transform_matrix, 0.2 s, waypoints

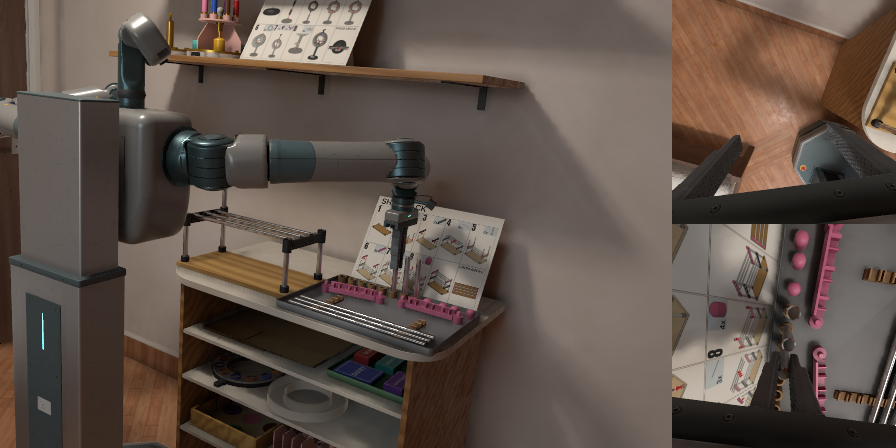R 651 -454 106, 0 0 -100, -100 5 0, 15. L 419 481 261, 0 0 -100, 39 -92 0, 128. Base. Camera -956 -1132 602, 85 47 -22, 50 -86 8
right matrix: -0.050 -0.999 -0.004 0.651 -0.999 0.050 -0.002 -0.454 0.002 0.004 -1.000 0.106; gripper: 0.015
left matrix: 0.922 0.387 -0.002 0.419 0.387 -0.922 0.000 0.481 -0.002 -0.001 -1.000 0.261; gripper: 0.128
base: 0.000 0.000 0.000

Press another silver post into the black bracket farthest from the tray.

right matrix: -0.050 -0.999 -0.002 0.651 -0.999 0.050 -0.001 -0.453 0.001 0.002 -1.000 0.122; gripper: 0.000
